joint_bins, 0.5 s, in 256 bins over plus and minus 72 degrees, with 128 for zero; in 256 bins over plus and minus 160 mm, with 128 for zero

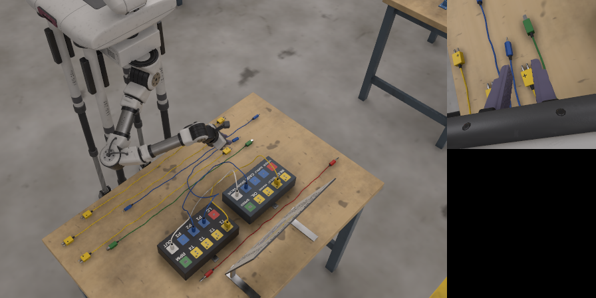R joints 72 61 -91 134 -91 71 -19, 584 141 102, 2 69 -73, 98 -16 -13, 26. Torso joints 673. Base. Camera 1511 -815 1649, -45 45 -77, 70 71 1

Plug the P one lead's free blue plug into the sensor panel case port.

129 121 112 131 111 122 117 61 127 128 128 128
